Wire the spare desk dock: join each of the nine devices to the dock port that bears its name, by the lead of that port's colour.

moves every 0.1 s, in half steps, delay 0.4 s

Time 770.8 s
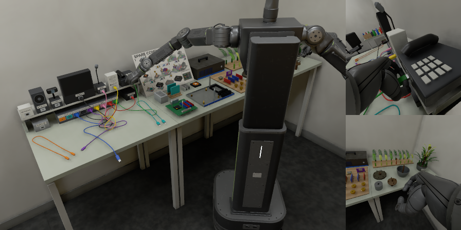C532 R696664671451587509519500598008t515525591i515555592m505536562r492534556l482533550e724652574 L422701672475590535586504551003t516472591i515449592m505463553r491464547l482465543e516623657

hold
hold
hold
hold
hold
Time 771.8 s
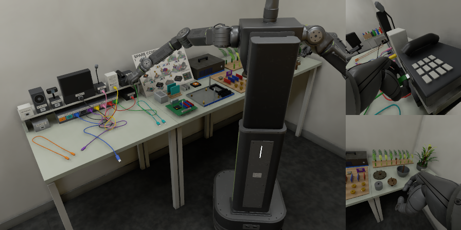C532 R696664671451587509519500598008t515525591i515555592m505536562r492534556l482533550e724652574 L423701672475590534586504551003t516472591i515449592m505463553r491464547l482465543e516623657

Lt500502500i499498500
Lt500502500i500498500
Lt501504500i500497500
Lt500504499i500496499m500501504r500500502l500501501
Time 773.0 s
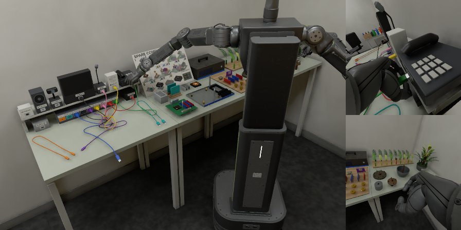C532 R696664671451587509519500598008t515525591i515555592m505536562r492534556l482533550e724652574 L423701672475591534586504551010t515477590i515444592m505464561r492466553l482468548e516623657

L507500485503498500500r500501501
L510500480506496499500
L514502475507494498500
L514502475507494498500
L514502475
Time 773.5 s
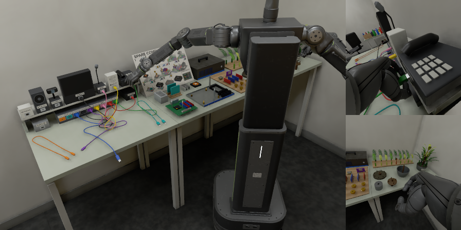C532 R696664671451587509519500598008t515525591i515555592m505536562r492534556l482533550e724652574 L423701671475591534586504551009t514476590i515444592m505464562r492466555l482468550e516622657

L509500482504496498500
L506500489
hold
hold
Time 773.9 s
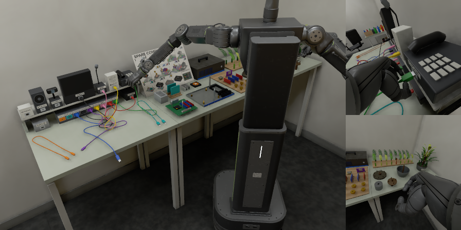C532 R696664671451587509519500598008t515525591i515555592m505536562r492534556l482533550e724652574 L425701668475589537584501554009t514476590i515444592m505464562r492466555l482467550e513615656

hold
Lt500496500i500505500
L498496499
Lt500496500i500505500
Li501505500
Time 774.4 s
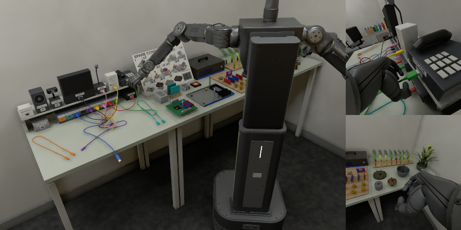C532 R696664671451587509519500598008t515525591i515555592m505536562r492534556l482533550e724652574 L426702666475589538583500555009t514476590i515444592m505464562r492466555l482467550e512614655

hold
Lt500499500
L497496500500498500500t500498500
L495494503t500497500
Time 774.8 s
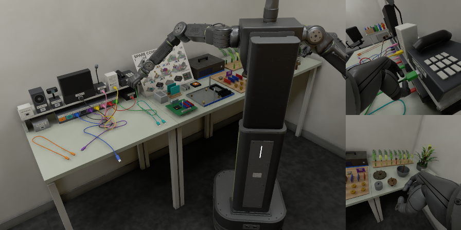C532 R696664671451587509519500598008t515525591i515555592m505536562r492534556l482533550e724652574 L426701666475589538583500555002t514472590i515450592m505464562r492466555l482467550e512614656

L493494509500498500500t500499499i500503499
L493496515t502492496i502509495m500500498r500499498l500499499
L492498519t503487492i503515490m500500497r500500497l500500498
L493500522t503486492i503516489l501500498
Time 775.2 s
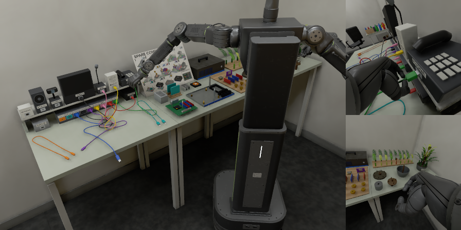C532 R696664671451587509519500598008t515525591i515555592m505536562r492534556l482533550e724652574 L425701666475589537583500556000t514470590i516452592m505464562r492466555l482467550e513615656

L494500523t502487493i501514492m500500497r500500498l501500498
L496500522t503488494i503513493m500500497r500500498l501500498
L492502519i503512493r500500498l500500498
L490504515t503490494i503512494m500500497r500500498l500500498
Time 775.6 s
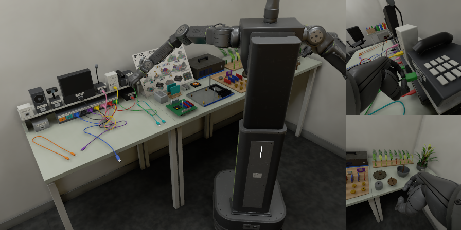C532 R696664670451586509519500598008t515525591i515555592m505536562r492534556l482533550e724652574 L424700667474589537582500557000t514469589i516454590m505464560r492466553l482467548e515619656

L493504509t502491495i502511495r500500498l500500498
L498504506t502492496i502510496m500500498r500500498
L501504506t502493496i502509496m500499498r500499498l500499498
Lt502493497i502508497
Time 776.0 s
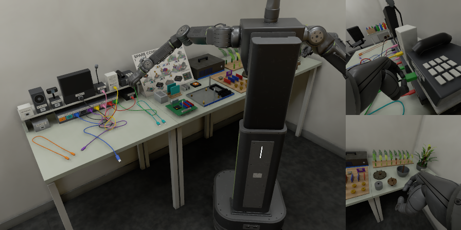C532 R696664670451586509519500598008t515525591i515555592m505536562r492534556l482533550e724652574 L424700667474589537582500557000t513469590i516454591m505464556r492466551l482467546e515620657

Lt502495497i501507497
Lt501496498i500506498m500499499r500499499l500499499
Lt501496498i499505498
Lt501497499i501504499m500500501l500499500
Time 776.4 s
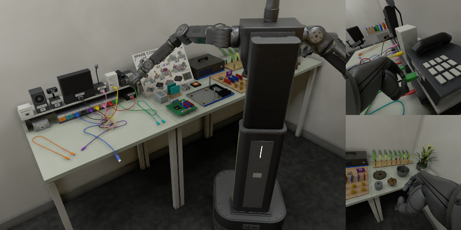C532 R696664671451587509519500598008t515525591i515555592m505536562r492534556l482533550e724652574 L425701667474589537582500557000t514469590i516455591m505463554r492466548l482466544e514617657

L498500506500500500500t501498499i500503499m500501502r500500501l500500502
L498500506502492501500t501499500i500502500m500501503r500500503
L499500507502486501500m500501504l501501503
L503500510502480501500r500501503
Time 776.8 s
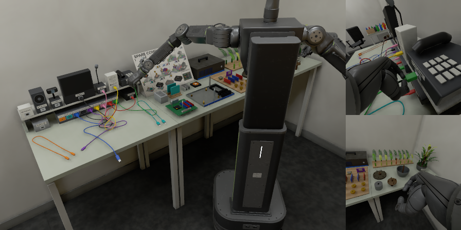C532 R696664671451586509519500598008t515525591i515555592m505536562r492534556l482533550e724652574 L425701667474589537582500557000t514469590i516455591m505462553r492465548l482465543e514618657

L503502512502478501500m500500503l500501502
L502502514502482501500m500500502r500501502l500501502
L498502516502488501500t501500500m500500502
L495500519502494501500m500500502r500500502
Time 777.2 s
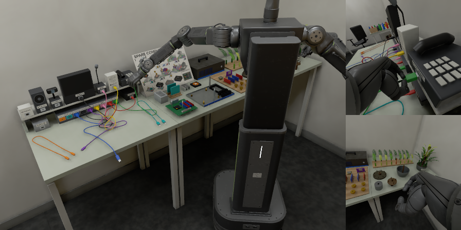C532 R696664671451587509519500598008t515525591i515555592m505536562r492534556l482533550e724652574 L425701667471589536578500562000t513469590i516455592m505464557r492465551l482466546e519623658

L493500522i500502500l500500501
L493500522
L495502516500500500500
Lt502500500i501503499
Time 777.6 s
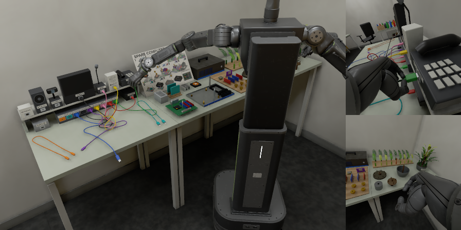C532 R696664671451586509519500598008t515525591i515555592m505536562r492534556l482533550e724652574 L425701667468588534572500570000t513469590i516454592m505464559r492466553l482467548e522629658

Lt502499500i501504499r500500499
Lm500500499l500500499
Rt499497500i499503500 Lt502498499i501505498
R497502500500498500500t499496500i499504500 L498502506t502500500i501503499
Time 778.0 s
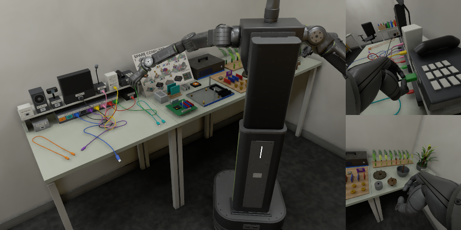C532 R696664670451586509519500598008t515525591i515555592m505536562r492534556l482533550e724652574 L425700668467588533571500570000t513468590i515453592m506464560r492466553l482467548e523630658

R495504496500496500500 L502500501t502503500i500499499m500500502r500500501l501500501
R498504493500494500500t500498500 L504500498t501505501i499496499r500500502
R499504489500492500500 L504498498i499496500
R501506486500490500500 Lt501505502i499497500m500500501r500500502l500500502
R500508480500488500500 L502496494e507506501
R501508476501486498500 L505486487t501501501i500499500l500500501e507490508
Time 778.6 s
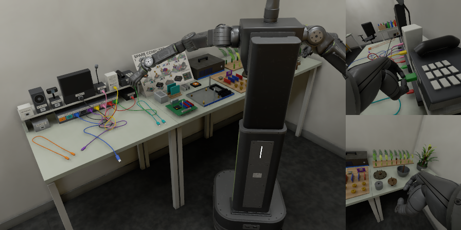C532 R696665670450586509517500598013t514521591i514558592m505536562r492534556l482533550e724652573 L425700669467588534571500570000t514468589i515452592m506464560r492466553l482467548e523629659

R501510473501486498500 L512474479t500499500
R501512470500482500500 L525460461502506501500t500499500i500501500
R501514470498482499500 L536452444499510502500i500501500
R501514470500480500500 L556456448497520500500e409296454
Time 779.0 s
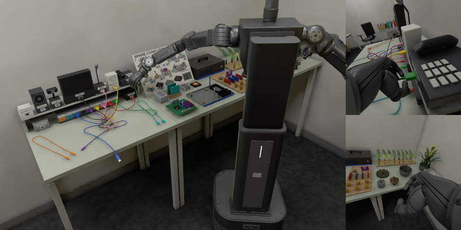C532 R696666668450586506511500599014t514521591i514559592m505536562r492534556l482533550e723652571 L426700668467588534572500570005t514473591i515448592m506464562r492466556l482467550e524628660

R501512470500482500500 L570464466497530498500e400316420
R499512469500482500500 L583470491501542496500e419358409
R499514466498478499500e512478481 L593468517502554497500e449396419
R502518466500476497500e516470480 L603466537503562500500e467418431
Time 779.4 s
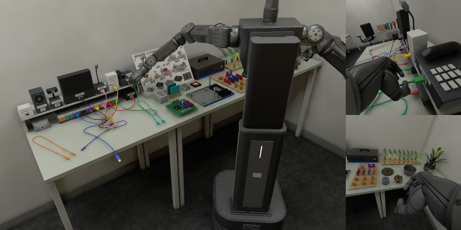C532 R696669663450587500500500600014t514521591i514559592m505536562r492534556l482533550e723652567 L429693661467588535574501567004t515473591i515449592m506464562r492466556l482467550e517603660

R504518462501474498500e512474479 L608464547503568500500e479432443
R502518461500474500500e505484481 L608464547503570500500e489444453
R499518459500474500500e508478481 L607464545501572498500e495452461
R499518459500474500500e511472483 L605466544501570498500e499456466
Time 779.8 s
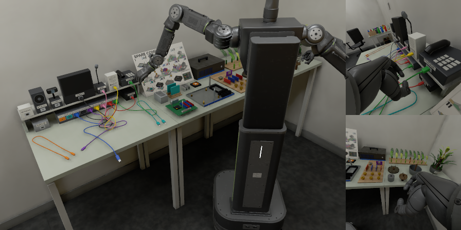C532 R695671657451587494488500599014t514521591i514559592m505536562r492534556l482533550e724649564 L445687660478588541589501545004t515473591i515449592m506464562r492466556l482467550e506581645

R501518460501476498500e510474485 L606466543501570498500
R500518462500476500500e511472486 L608466541502570497500
R500518462500474500500e513472490 L608468537502572497500
R500518462500474500500e509478492 L609472529501572498500
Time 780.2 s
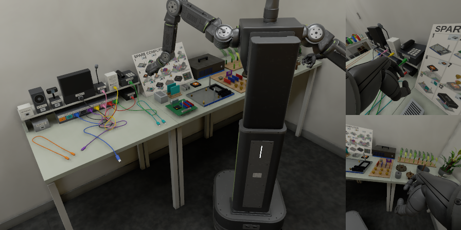C532 R696675650453587487472500596014t514521591i514559592m505536562r492534556l482533550e725645560 L465681669497588547600501504004t515473591i515449592m506464562r492466556l482467550e505571638

R500518462500476497500e505484491 L612476522501570498500
R500516462500476497500e506482492 L615478519501570498500e517478501
R500516464500478500500e509478495 L617480516501570498500e523480510
R500514467500480500500e509480495 L619480514500570497500e519482508
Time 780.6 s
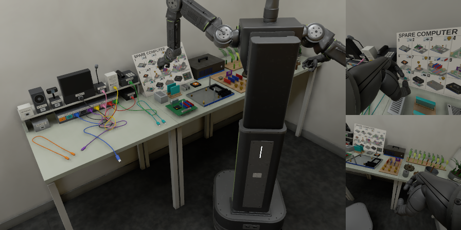C532 R696678643456588480457500590014t514521591i514559592m505536562r492534556l482533550e727640558 L485675677518588545592500462004t515473591i515449592m506464562r492466556l482467550e505565633

R499512472500482500500e505486497 L620480512500570497500e511486499
R500510474501484498500 L617480513498570499500e524482511
R497510478500486500500 L613480515500570500500e590478573
R499508482500488500500 L610482515498566499500e654484618
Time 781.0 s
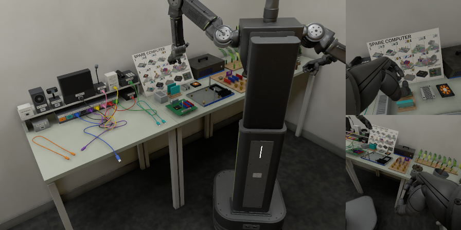C532 R696682636460588473444500583014t514521591i514559592m505536562r492534556l482533550e728637556 L510670681537587532564501423004t515473591i515449592m506464562r492466556l482467550e509561634

R501506486500490500500 L607488513497560498500e674498618
R503506490500492500500 L594492510497552498500e650512587
R500504490500494500500e504492501 L568494505497538498500e605514551
R497502488e507486501 L540494501500524497500e566510529
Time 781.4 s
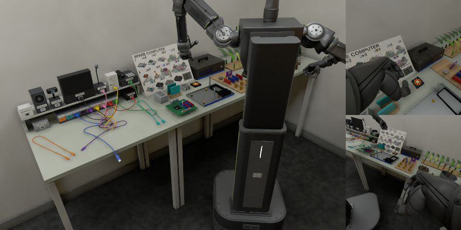C532 R695683632463588470436500577014t514521591i514559592m505536562r492534556l482533550e728636556 L530666684547587515527502404004t515473591i515449592m506464562r492466556l482467550e522557644

R495500491500498500500 L517496498500512497500
hold
L498500499500502500500
hold
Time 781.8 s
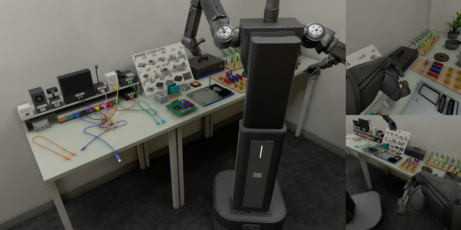C532 R696685631465588469433500574014t514521591i514559592m505536562r492534556l482533550e729635555 L544665686549587501502500400004t515473591i515449592m506464562r492466556l482467550e544559656

hold
R500498497
hold
L497500498
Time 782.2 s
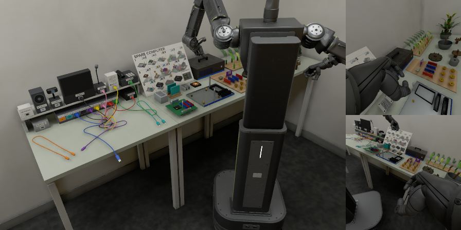C532 R696685630465588468433500574014t514521591i514559592m505536562r492534556l482533550e729635555 L546664686550587499499500400004t515473591i515449592m506464562r492466556l482467550e546559656

L497500498
L497500498
hold
hold
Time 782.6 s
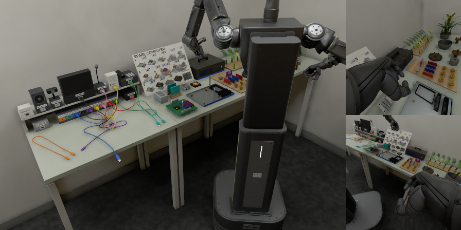C532 R696685630465588468433500574014t514521591i514559592m505536562r492534556l482533550e729635555 L546664686550587499499500400004t515473591i515449592m506464562r492466556l482467550e546559656

B500501502
B497506509
B493516521
L492500497 B488526535
B484534547
B481542557
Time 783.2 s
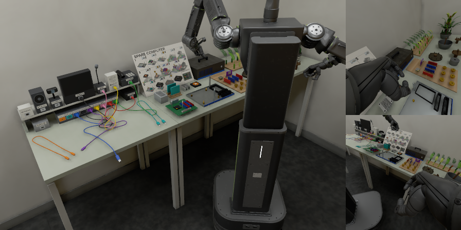C532 R696685630465588468432500574014t514521591i514559592m505536562r492534556l482533550e728635556 L545664685550587499499500400004t515473591i515449592m506464562r492466556l482467550e544559655

B478548565
B475551572
B473553575
B473554576
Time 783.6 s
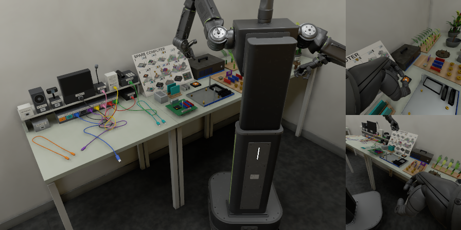C532 R676685635469588464424500566014t514521591i514559592m505536562r492534556l482533550e715634566 L520664672549587505510500401004t515473591i515449592m506464562r492466556l482467550e519560640

B474553574
B475550570
B478545563
B482538554
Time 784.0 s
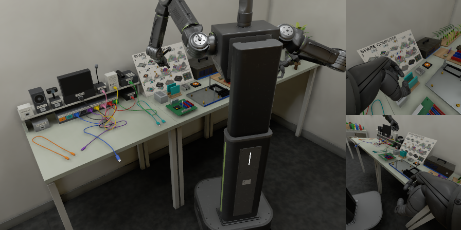C532 R638685638477588458412500548014t514521591i514559592m505536562r492534556l482533550e691635579 L478665641547587515532500405004t515473591i515449592m506464562r492466556l482467550e483559609

B486530543
B490522530
B495512517
B499506508
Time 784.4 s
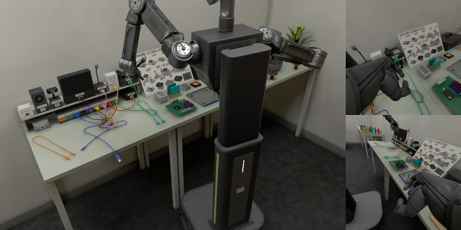C532 R603684633486588455404500529014t514521591i514559592m505536562r492534556l482533550e668635587 L445665603544586525550500413004t515473591i515449592m506464562r492466556l482467550e459559576

B502509511
B504519523
B506531538
B508541550
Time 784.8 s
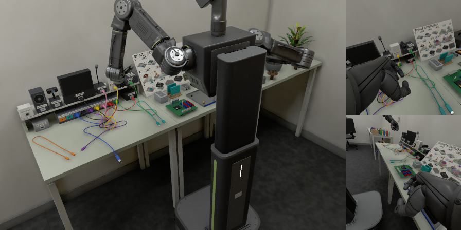C532 R590684629490588454402500521014t514521591i514559592m505536562r492534556l482533550e660635588 L435665587541587528557500418004t515473591i515449592m506464562r492466556l482467550e452559564

B509550560
B509556568
B509560573
B509561575
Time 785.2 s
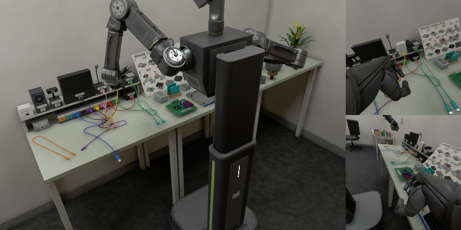C532 R569685629494588453401499511014t514521591i514559592m505536562r492534556l482533550e642634595 L419664571538587532565500424004t515473591i515449592m506464562r492466556l482467550e437560549

B509561575
B509559572
B509554567
B508548559
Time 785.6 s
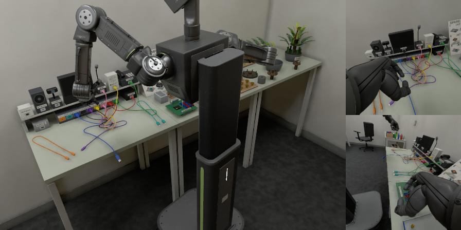C532 R524685620505588453401500490014t514521591i514559592m505536562r492534556l482533550e604635602 L390665531530587540580500440004t515473591i515449592m506464562r492466556l482467550e414559514

B507540549
B506530537
B504519524
B502508511
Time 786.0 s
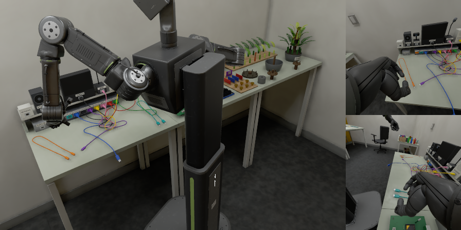C532 R485684602514588455405500470014t514521591i514559592m505536562r492534556l482533550e567635602 L371665489522587545590500457004t515473591i515449592m506464562r492466556l482467550e399559477

hold
hold
hold
hold
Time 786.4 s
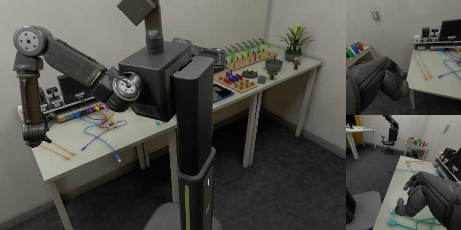C532 R471684593518588456407500462014t514521591i514559592m505536562r492534556l482533550e553635599 L367665471518586547593500464004t515473591i515449592m506464562r492466556l482467550e395559462

hold
R504516498500498500500
R512540501500496500500
R518570506500492500500
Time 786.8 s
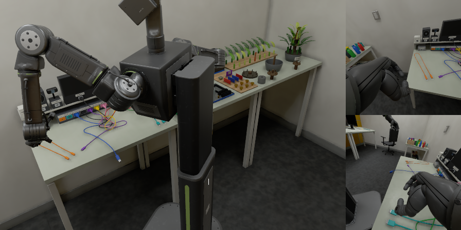C532 R472685595517588456407500462014t514521591i514559592m505536562r492534556l482533550e553635600 L368664473518587546593500464004t515473591i515449592m506464562r492466556l482467550e395559462

R522592507503488500500
R524606508503488500500
R521610506503490500500
R515602504503492500500
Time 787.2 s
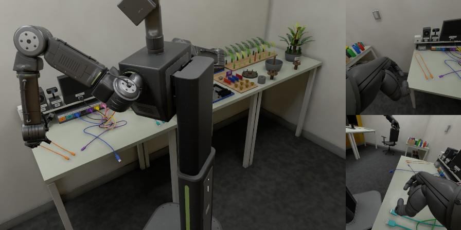C532 R473689595518588456408500461014t514521591i514559592m505536562r492534556l482533550e552636600 L367664472518587546593500464004t515473591i515449592m506464562r492466556l482467550e395559462

R510590503
R507572501
R503554500502498501500
R501532498
